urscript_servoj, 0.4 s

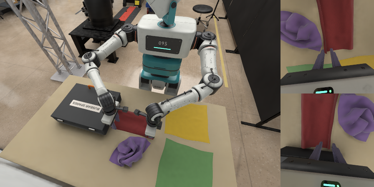R joints 79 31 -84 76 -99 88 -45, 550 -191 50, 0 0 -100, 100 -2 0, 42. L joints 83 7 -90 60 84 -86 -38, 555 34 50, 0 0 -100, -100 2 0, 25. Torso joints 395. Base. Camera 822 54 780, -58 -17 -79, -26 97 -2
servoj([1.3827, 0.5481, -1.4595, 1.3245, -1.7297, 1.5406, -0.7783]) # right
rq_move(171) # right
servoj([1.4504, 0.1267, -1.5683, 1.0456, 1.4704, -1.4981, -0.6648]) # left
rq_move(206) # left
set_torso([0.395])
set_base([0.000, 0.000, 0.0000])

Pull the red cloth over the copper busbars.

servoj([1.3946, 0.5401, -1.4560, 1.5174, -1.7246, 1.5888, -0.5809]) # right
rq_move(143) # right
servoj([1.4685, 0.3151, -1.5419, 1.2787, 1.4768, -1.5408, -0.6226]) # left
rq_move(205) # left
set_base([0.000, 0.000, -0.0003])
